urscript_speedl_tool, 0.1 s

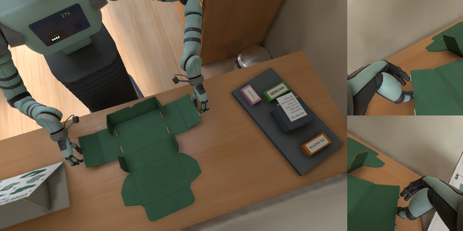R -420 929 162, 30 94 -17, 12 -21 -97, 24, tips 10 22 104, 18 58 105, 3 58 105. L 81 928 375, -8 94 -33, -61 21 76, 23, tips 10 -22 104, 18 -58 106, 3 -58 105. Base. Camera 983, -3 94 34, 100 3 0

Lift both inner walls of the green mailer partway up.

speedl(in_tool([0.002, 0.005, 0.000, 0.00, 0.00, 0.00]), a=5) # right
rq_move(173) # right
set_thumb([0.000, 0.000, 0.000]) # right
set_index([0.000, 0.000, 0.000]) # right
set_middle([0.000, 0.000, 0.000]) # right
speedl(in_tool([-0.002, 0.002, -0.009, 0.00, -0.03, 0.00]), a=5) # left
rq_move(175) # left
set_thumb([0.000, 0.000, 0.000]) # left
set_index([0.000, 0.000, 0.000]) # left
set_middle([0.000, 0.000, 0.000]) # left
set_base([0.000, 0.000, 0.00])
